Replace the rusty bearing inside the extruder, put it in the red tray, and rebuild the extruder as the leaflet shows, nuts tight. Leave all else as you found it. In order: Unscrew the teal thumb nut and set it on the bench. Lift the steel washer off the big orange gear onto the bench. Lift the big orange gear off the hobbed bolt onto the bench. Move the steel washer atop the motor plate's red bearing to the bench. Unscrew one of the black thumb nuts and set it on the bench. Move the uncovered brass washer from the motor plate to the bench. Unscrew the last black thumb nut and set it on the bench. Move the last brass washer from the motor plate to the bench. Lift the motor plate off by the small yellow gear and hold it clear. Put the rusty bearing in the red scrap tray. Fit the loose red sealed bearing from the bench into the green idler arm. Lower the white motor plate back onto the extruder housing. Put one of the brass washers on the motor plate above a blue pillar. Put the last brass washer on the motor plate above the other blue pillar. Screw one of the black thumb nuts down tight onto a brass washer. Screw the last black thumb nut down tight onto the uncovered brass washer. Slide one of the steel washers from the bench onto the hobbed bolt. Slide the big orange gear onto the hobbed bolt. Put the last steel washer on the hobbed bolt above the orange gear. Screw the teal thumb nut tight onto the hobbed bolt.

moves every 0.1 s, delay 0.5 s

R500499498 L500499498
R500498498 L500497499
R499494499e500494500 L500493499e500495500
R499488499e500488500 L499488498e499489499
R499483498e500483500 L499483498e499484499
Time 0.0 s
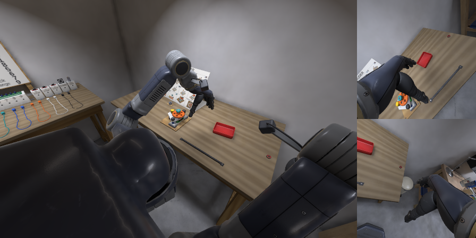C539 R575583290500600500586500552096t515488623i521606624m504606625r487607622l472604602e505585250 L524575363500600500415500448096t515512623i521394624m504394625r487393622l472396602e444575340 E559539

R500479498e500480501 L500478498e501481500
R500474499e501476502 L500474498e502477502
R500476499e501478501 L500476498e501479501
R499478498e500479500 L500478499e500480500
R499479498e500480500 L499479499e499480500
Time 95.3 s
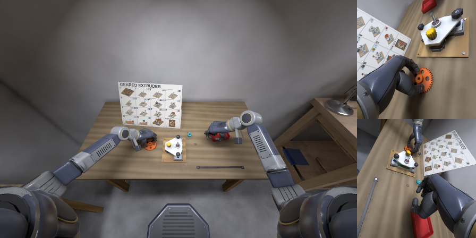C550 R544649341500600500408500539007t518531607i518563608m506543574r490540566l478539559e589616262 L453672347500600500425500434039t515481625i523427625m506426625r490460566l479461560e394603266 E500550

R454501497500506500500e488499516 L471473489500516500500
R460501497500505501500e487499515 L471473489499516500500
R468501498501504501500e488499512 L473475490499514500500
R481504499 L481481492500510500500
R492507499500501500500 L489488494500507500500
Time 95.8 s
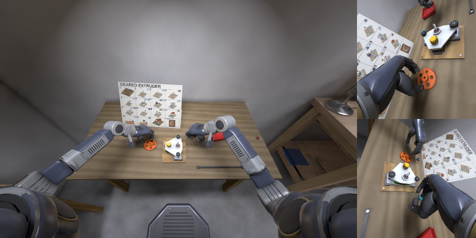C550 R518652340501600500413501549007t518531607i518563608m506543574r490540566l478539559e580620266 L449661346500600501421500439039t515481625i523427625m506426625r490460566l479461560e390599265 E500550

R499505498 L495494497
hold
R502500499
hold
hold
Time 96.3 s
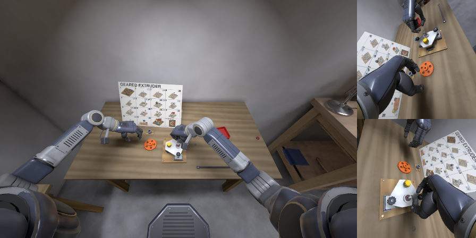C550 R498653339501600500417500556007t518531607i518563608m506543574r490540566l478539559e574620273 L435648341500600501408500462039t515481625i523427625m506426625r490460566l479461560e384592261 E500550

hold
R501499499 L502499498
hold
hold
L501500499
hold
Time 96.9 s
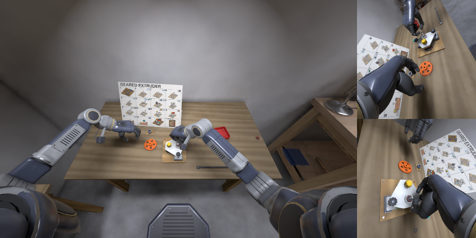C550 R498655339501600500417501556007t518531607i518563608m506543574r490540566l478539559e573620272 L433647340500600500406500465039t515481625i523427625m506426625r490460566l479461560e384591261 E500550

hold
R502504499
R502510499
R501513499
R501514499
R501513498 L501499499
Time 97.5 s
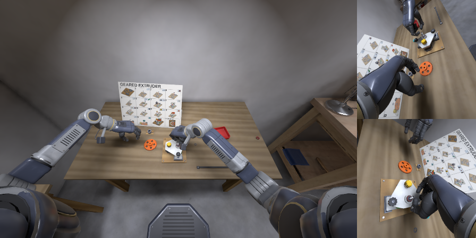C550 R498655339501600500417501556007t518531607i518563608m506543574r490540566l478539559e573620272 L434647340500600500407500465039t515481625i523427625m506426625r490460566l479461560e384591261 E500550

R501511499
R501508499
R501505499
hold
hold
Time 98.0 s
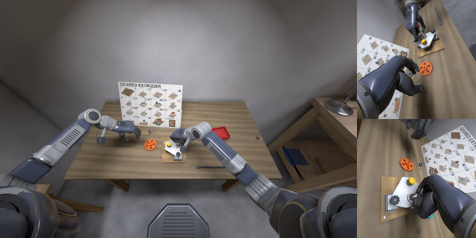C550 R498661339501600500417501556007t518531607i518563608m506543574r490540566l478539559e573621270 L434647340500600500407500464039t515481625i523427625m506426625r490460566l479461560e384591261 E500550

hold
Rt500505500i500495500
hold
Ri500500499
Rt500498499i500499499
Rt500500498i501496498m500500499r500500499l500500499
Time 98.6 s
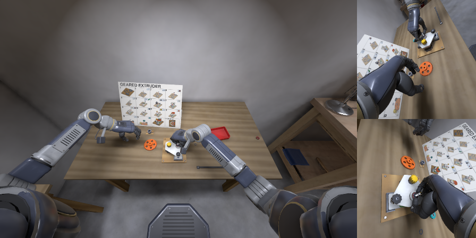C550 R498664339501600500417501556007t518531607i518563608m506543574r490540566l478539559e572622269 L434647340500600500407500465039t515481625i523427625m506426625r490460566l479461560e384591261 E500550

Rt500501498i501495498m500500497r500500497l501500497
Rm500500497
Rt501504499m500500497r500500497l501501497
Ri501496499m500500497r500500497
Rm500500497r500500497l500500498
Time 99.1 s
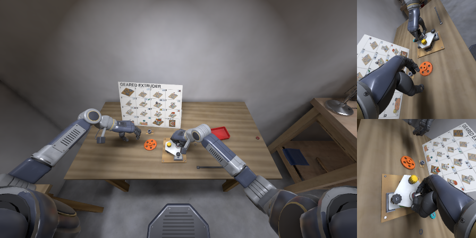C550 R498664339501600500417501556003t517534606i518560608m506543574r490540566l478539559e572622269 L434647340500600500407500464039t515481625i523427625m506426625r490460566l479461560e384591261 E500550

Rm500500497r500500497l500500498
hold
Ri500496498m500500497r500501498l500501498
R501498498
R501495498
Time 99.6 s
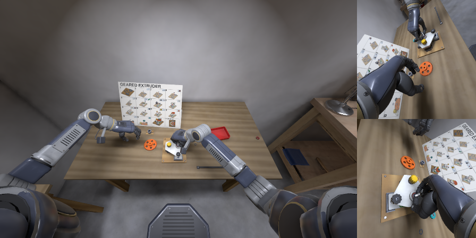C550 R498664339501600500417501556003t518533606i519559608m506544569r490540561l479540555e572622269 L434647340500600500407500464039t515481625i523427625m506426625r490460566l479461560e384591261 E500550

R501492499m500501499r499501499
R501491499
R500491499
R500491499
R501491499
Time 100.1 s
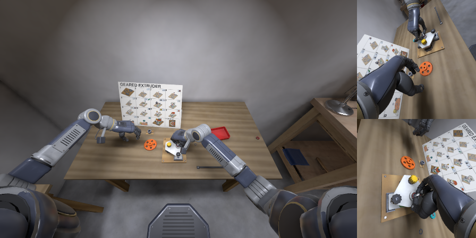C550 R498663339501600500417501556003t518534607i518559608m506544565r491541558l479541552e572622269 L434647340500600500407500464039t515481625i523427625m506426625r490460566l479461560e384591261 E500550

R501492499
R501492499
R501491499
R501493499
hold
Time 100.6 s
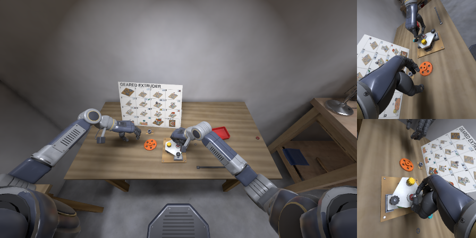C550 R498659339501600500417501556003t518534607i518559608m506544564r490542558l479541552e573621270 L434647340500600500407500465039t515481625i523427625m506426625r490460566l479461560e384591261 E500550

hold
hold
R502494499
R506490499
R517492498e508500494
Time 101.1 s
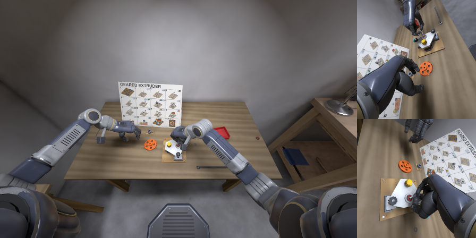C550 R498655339501600500417501556003t518534607i518559608m506544564r490542558l479541552e573620271 L434647340500600500407500464039t515481625i523427625m506426625r490460566l479461560e384591261 E500550

R529498497500501501500e510503485
R537507496e508506476
R541516496500501500500e505508472
R538526496e500508472
R533532497500501500500e496507476
R526536498e495506481
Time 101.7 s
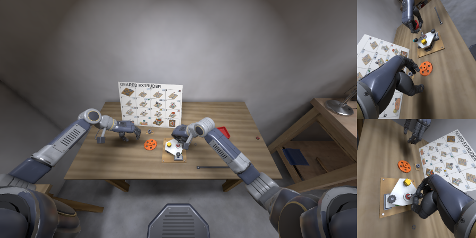C550 R502653339501600500417501556003t518534607i518559608m506544564r490542558l479541552e575620270 L434647340500600500407500464039t515481625i523427625m506426625r490460566l479461560e384591261 E500550

R520536498e495504487
R511529498
R504521499
R501514499
R500508499
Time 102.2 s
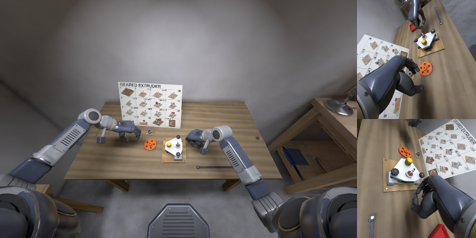C550 R521663338499600500419499558003t518534607i518559608m506544564r490542558l479541552e576625255 L434647340500600500407500464039t515481625i523427625m506426625r490460566l479461560e384591261 E500550

R500506499
R500505499
R501503499
R501501499
Rt500504498i501495497r500501500
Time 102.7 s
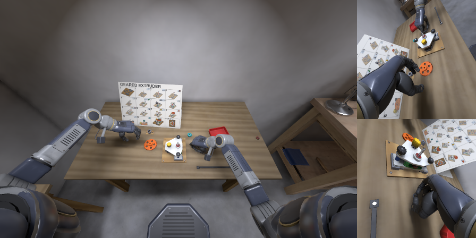C550 R527678337500600500419500558003t518534607i518559608m506544564r490542558l479541552e573626251 L434647340500600500407500464039t515481625i523427625m506426625r490460566l479461560e384591261 E500550

hold
Rt500503499i501496499 Lt500497500i500502500m500503500
Rt500501500i500499500r500499500 Lt500494499i500501500m500502499
Rt500499500i500501500 Lt500497500i500502500m500502500
Rt500498500i499503500 Lt500496499m500502500
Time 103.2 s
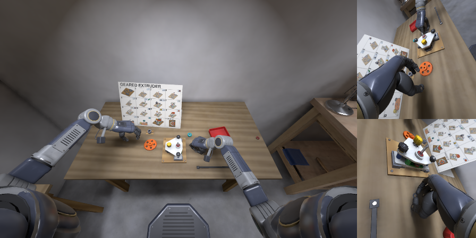C550 R526680337499600500419500558003t518534607i518559608m506544564r490542558l479541552e573626251 L434647340500600500407500465039t515481625i523427625m506426625r490460566l479461560e384591261 E500550

Rt500496501i499504500 Lt500501500m500501500
Rt500495501i499505501
Rt500494502i499507501m500499504r500500503l500500503 Lm500499500
Rt499495500m500499507r500500504l500499503
Rt499496500i499505500m500499507r500499503
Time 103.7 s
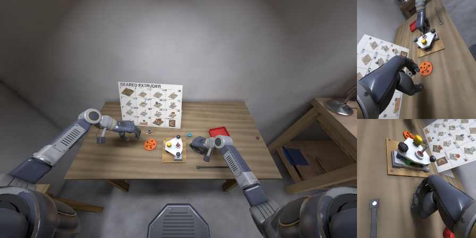C550 R527680337500600500419500558003t518533607i518559608m506544564r490541558l479541552e573626251 L434647340500600500407500464033t515477624i523428625m506429625r490460566l479461560e384591261 E500550

Rm500500505r500500502l501498503
Rt500499500m500500504r500499505l501499505 L502499499500501500500
Rt500503499i500497500m500500501r500500504l501500503 L509499497500506500500
Rt501505499i501495499m500500497r500500499l500501499 L518500494500512500500e503497513
Rl501500497 L531501491500520500500e507497522
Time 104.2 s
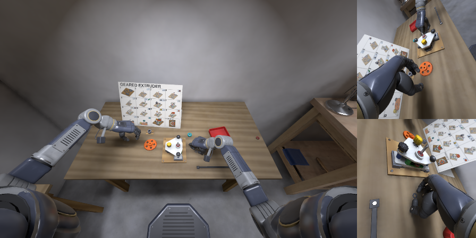C550 R527680337500600500419500558012t518528607i517566608m506543568r490541560l478540554e573626251 L434647340500600500407500464033t515477624i523429625m506429625r490460566l479461560e384591261 E500550

R501498499m500500497r500500497l501500497 L542501489500528500500e512498531
R501492499t500498501i500502501m500500503r500500502l500500502 L548500488500532500500e518498537
R501484499i499503501r500500502 L550500487500533500500e523497540
R505473500r500500502 L551501486500533500500e528496542
R511465500500498500500r500500502l500500501 L551501486500534500500e533496542
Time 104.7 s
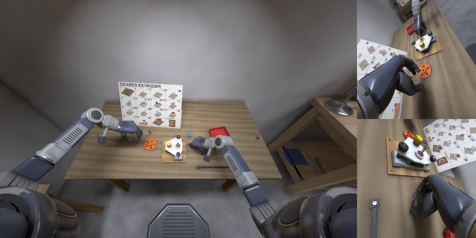C550 R527680337500600500419500558011t517528606i518565607m506543573r490541565l479539558e573626251 L438647339500600500404500473033t515477624i523429625m506429625r490460566l479461560e384591264 E500550

R525466502500494500500 L550500486500534500500e539495542
R539470504500491500500 L550500486500533500500e544494539
R545471505500489500500 L550500487500533500500e550493536
R545471504500489500500 L549500487500532500500e554493532
R544472504500490500500 L540503489500527500500e549496523
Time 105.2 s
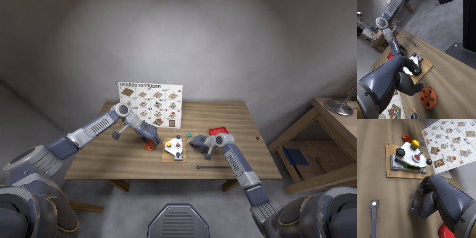C550 R527673337500600500419500558011t518528606i517566607m506543574r490540564l479539559e574626251 L463648333500600500405500532033t515477624i523429625m506429625r490460566l479461560e395589284 E500550

R540475504500491500500 L528507491500519499500e539499514
R529480503500493500500 L514512495500510499500
R518487502500495500500 L503515497
R507494500 L498510498
L498503499
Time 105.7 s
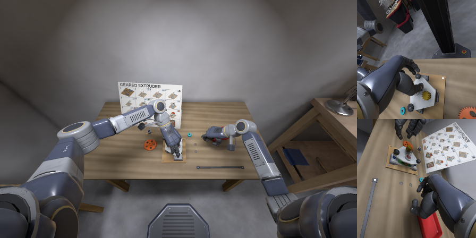C550 R547656340500600500410500544011t518528606i517566607m506543574r490540566l478539559e587619257 L490649326499600500444500583033t515477624i523429625m506429625r490460566l479461560e419586304 E500550

R499499499
hold
hold
hold
R498500499 L498499499
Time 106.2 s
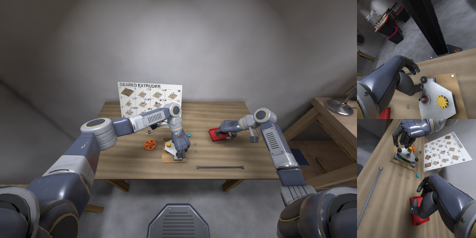C550 R561647342500600501406499533011t518528606i517566607m506543574r490540566l478539559e595612262 L498654324500600500460500592033t515477624i523429625m506429625r490460566l479461560e430587307 E500550

L497499499
hold
hold
hold
L499505499
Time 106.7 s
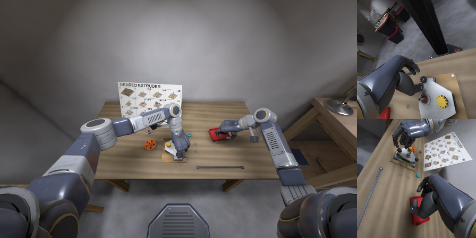C550 R561647342500600501406500533011t518528606i517566607m506543574r490540566l478539559e595612262 L498654324500600500460500592033t515477624i523429625m506429625r490460566l479461560e431587307 E500550

L499511499
L499513499
L499511499
L500510499
L500509499
L499505499
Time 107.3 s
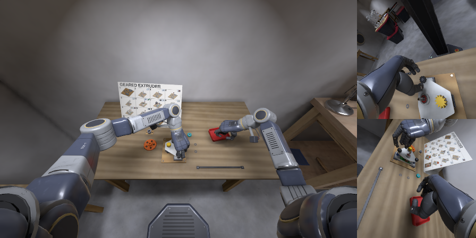C550 R561647342500600500406500533011t518528606i517566607m506543574r490540566l478539559e595612262 L498655324500600500460500592033t515477624i523429625m506429625r490460566l479461560e430587307 E500550

hold
hold
Lt500496500i500503500m500504500
Li500504500
L499499499500499500500t500496500i500504500m500505500
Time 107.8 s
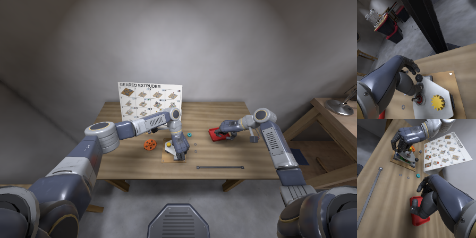C550 R561647342500600500406500533011t518528606i517566607m506543574r490540566l478539559e595612262 L498662324500600500460500592033t515477624i523429625m506429625r490460566l479461560e433590306 E500550

L500499498500498500500t500496500i500504500m500505500
L500500498500498500500i500504500m500505500
L499500499501498500500t500496500i500504500m500505500
L499499499501496500500t500501500i500504500m500505500
L499499498500491500500t500499500i501500500m500501500e492500498
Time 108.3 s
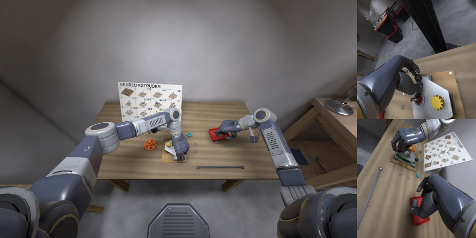C550 R561647342500600500406500533011t518528606i517566607m506543574r490540566l478539559e595612262 L498662324500600500460500591027t515474624i523432625m506432625r490460566l479461560e433590306 E500550

L499499498500475500500t501491498i500503499m500503498r500500499l500500499
L499499499500459500500t502482495i499506498m500506497r500500497l500500497e462512480
R498499498 L499499499500451499500t503479493i498508497m500508496l501500497
L500498498500450499500t503483495m500507497r500500497e461513471
L501498498500452500500t504483494i498509497m500508496r500500497l501499497
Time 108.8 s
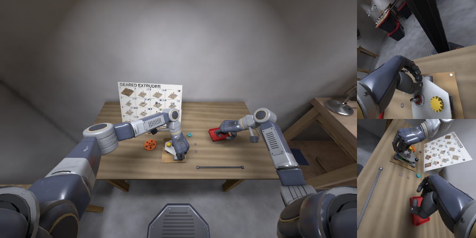C550 R561647342500600501406500533011t518528606i517566607m506543574r490540566l478539559e594613262 L498662324500600500454499589020t515473625i524437625m506438626r490460566l479461560e431591305 E500550

L501498498500454500500
L501498499500456500500t504482494r500500497l500500498
L501498499500458500500r500499497l500500498
L500499499500459500500
L500499499500458500500
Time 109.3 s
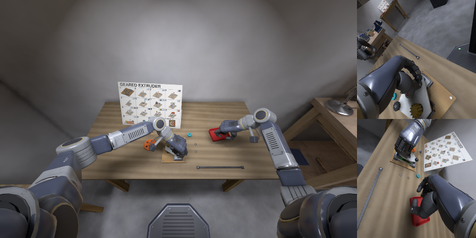C550 R561647342500600501406500533011t518528606i517566607m506543574r490540566l478539559e595613262 L498662324500600500404500528016t514469624i524438625m506438625r490460562l479461556e413596294 E500550

L499499500501456500500m499508497r500499498l500499499
L499500500501453501500
L498501499500451501500
L499501498500451501500r499499499l500499499
L498502497500452502500e543515492
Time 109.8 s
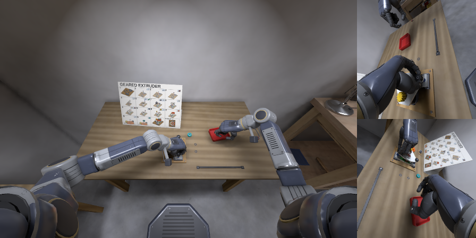C550 R561647342500600500406500533011t518528606i517566607m506543574r490540566l478539559e595613262 L498661324500600499414500449016t514469624i524437625m506439625r490459558l479460553e405604280 E500550

L497503497500455502500e532503515
L498502498500457501500
L499501498500456501500
L499501499500453501500e535489538
L500500499500463501500
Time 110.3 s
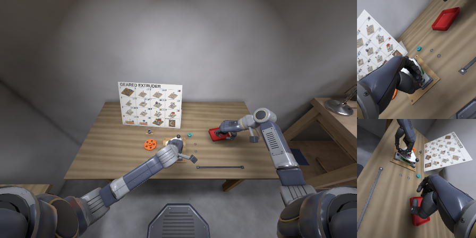C550 R561647342500600501406500533011t518528606i517566607m506543574r490540566l478539559e595613262 L498661325501600500486500401016t514469624i524437625m506439625r490458556l478459551e424625259 E500550

L500499499499483501500
hold
L498500499
hold
Lt504485496i499507498m500506498
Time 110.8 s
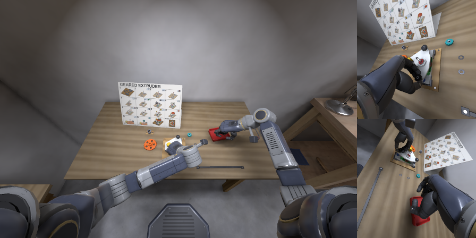C550 R561647342500600501406500533011t518528606i517566607m506543574r490540566l478539559e594612262 L498662324501600501564500423016t514469624i523438625m506439625r490457556l478459551e441623272 E500550

L499499499500501500500t501494498i500503499m500503499
L499500499500502500500t500501500i500499500m500499500
L499500499500504500500t499502500i500498500m500498500
L500499498500507500500t500503500i500497500m500497500
L500498498500521500500t500503500i500496500m500496500
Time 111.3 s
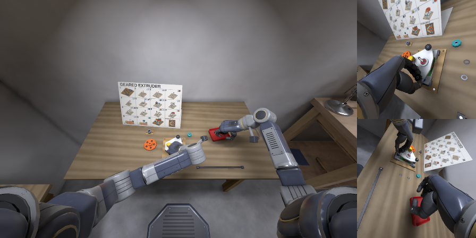C550 R561647342500600501406500533011t518528606i517566607m506543574r490540566l478539559e595613262 L498662324500600500570500429016t515469624i523437625m506439625r490457556l478459551e445622275 E500550

L499497499500538500500t500504500i500496500m500493500r500500503l500500502
L498497499500544500500m501493500r500501504l500501503e469508468
L498498499501544500500m501496500r500502507l501502506e471505469
L499499500501544500500i500499500m501500500
L499498501500545500500m500501500r500499503l500500503e467494493
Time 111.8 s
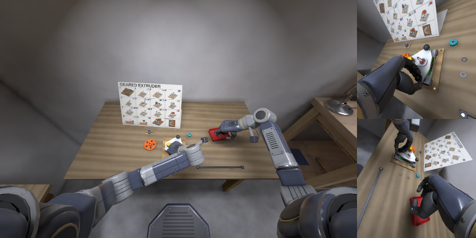C550 R561647342500600500406500533011t518528606i517566607m506543574r490540566l478539559e594613262 L498662324500600500562500422023t515473624i524434625m505436625r490457556l478459551e444623274 E500550

L499499501500546500500r500500502l500500502
L498500500500548500500r500500502e452471530
L498500499500547500500
L498500499499545500500r500501501l501500501
L500499499499543500500r500501501
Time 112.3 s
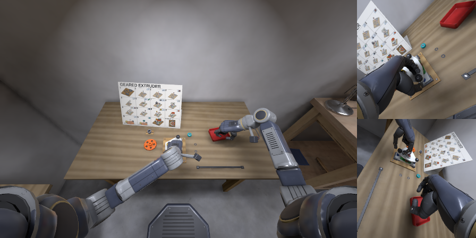C550 R561647342500600501406500533011t518528606i517566607m506543574r490540566l478539559e595613262 L498661324500600500484500401031t514476624i524431625m507430625r490459563l479461557e429626259 E500550

L500498501500542499500
L500498501500542499500
L500498501500544500500
L500498501500546500500
L500498500499548499500
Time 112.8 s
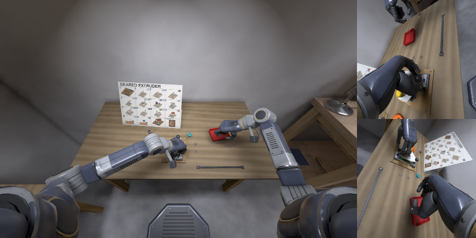C550 R561647342500600501406500533011t518528606i517566607m506543574r490540566l478539559e595613262 L498661324499600500413499450031t514476624i524430625m506430625r490460566l479461559e407610274 E500550

L500499499499549499500
L500501499500549499500
L499503499501548500500e546485526
L499502499500534500500
L499500499500514500500
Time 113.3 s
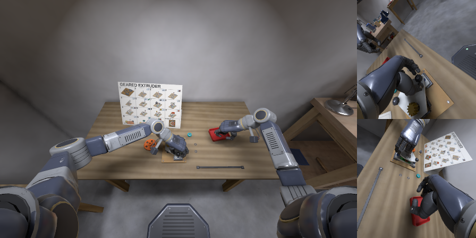C550 R561647342500600501406500533011t518528606i517566607m506543574r490540566l478539559e595613262 L498661324499600500405499531031t514476624i524430625m506430625r490460566l479461559e409595293 E500550

hold
L498499499
hold
hold
Lt501496500i500504500m500505500
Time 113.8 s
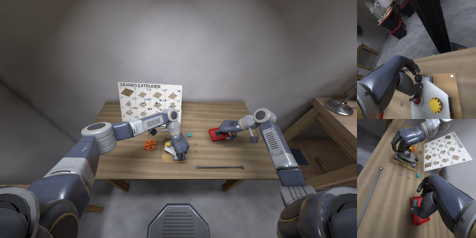C550 R561648342500600500406500533011t518528606i517566607m506543574r490540566l478539559e594613261 L498662324500600500453500588031t514476624i524430625m506430625r490460566l479461559e430590305 E500550

hold
L499500499500499500500i500504500m500505500
L499500499500498500500t500497500i500504500m500505500
L499499499500498500500t500502500i500504500m500505500
L499499499500498500500i500504500m500502500
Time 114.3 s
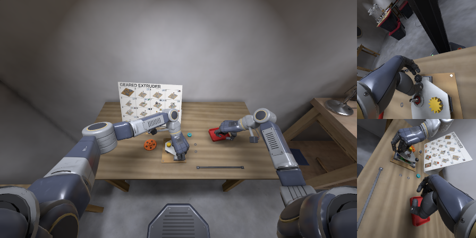C550 R561648342500600500406500533011t518528606i517566607m506543574r490540566l478539559e595613262 L498662324500600500453500588031t514476624i524430625m506430625r490460566l479461559e431590306 E500550

L500499499500496500500i500504500m500499499
L500499499501490500500i499500500m500501499
L500499499501473500500t500495499i499501499m500503499r500500499e474507488
L499499499500455500500t501491499i499503499m500506499r500500497l500500498
L499498499500447499500t501489498i499505499m500506499e455514470
